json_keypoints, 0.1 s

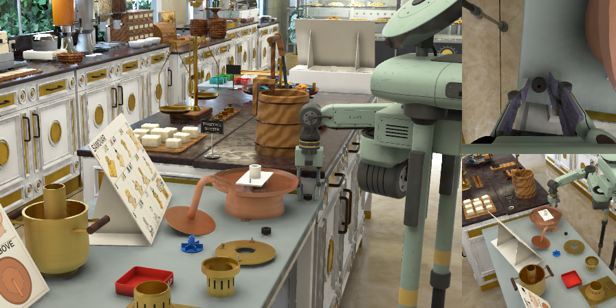R 547 -225 21, 0 0 -100, 91 42 0, 36. Base. Camera -338 1616 668, 52 -82 -25, -84 -54 0
{"arm": {"points": [547.9, -225.0, 140.5, 522.1, -236.4, 20.6, 572.8, -212.8, 20.5]}, "base": [0.0, 0.0, 0.000]}

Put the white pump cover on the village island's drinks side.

{"arm": {"points": [547.9, -225.0, 154.5, 522.7, -237.7, 34.6, 572.1, -211.5, 34.5]}, "base": [0.0, 0.1, 0.000]}
